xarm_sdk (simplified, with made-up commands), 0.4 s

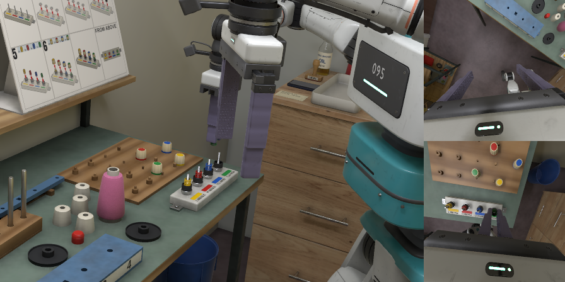R 347 -360 108, 1 -1 -100, -63 -78 0, 14. L 496 290 342, 0 0 -100, 0 -100 0, 128. Camera 775 1157 696, -25 -90 -36, -97 23 11
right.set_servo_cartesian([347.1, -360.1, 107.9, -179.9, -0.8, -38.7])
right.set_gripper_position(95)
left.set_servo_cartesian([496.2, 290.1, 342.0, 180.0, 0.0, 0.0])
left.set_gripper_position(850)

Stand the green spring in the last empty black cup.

right.set_servo_cartesian([332.8, -351.8, 102.9, -180.1, -0.1, -38.8])
right.set_gripper_position(1)
left.set_servo_cartesian([496.4, 290.2, 341.9, 180.0, 0.0, 0.0])
